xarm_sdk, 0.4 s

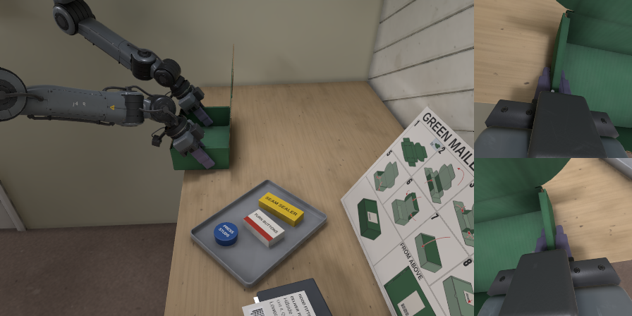R 474 -111 850, 55 -2 -83, -4 -100 -1, 14. L 464 129 846, 55 -2 -83, -4 -100 0, 14. Base. Camera 541 -924 1455, 1 80 -59, 100 -4 -3
right.set_servo_cartesian([473.8, -111.2, 850.1, -179.6, -33.4, -2.4])
right.set_gripper_position(122)
left.set_servo_cartesian([464.4, 128.8, 845.9, -179.9, -33.4, -2.3])
left.set_gripper_position(125)
base.move(0.0, 0.0, 0.0)

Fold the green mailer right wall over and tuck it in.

right.set_servo_cartesian([473.6, -112.4, 839.0, -179.6, -34.5, -2.4])
right.set_gripper_position(88)
left.set_servo_cartesian([462.0, 129.1, 829.8, -179.6, -35.2, -2.5])
left.set_gripper_position(94)
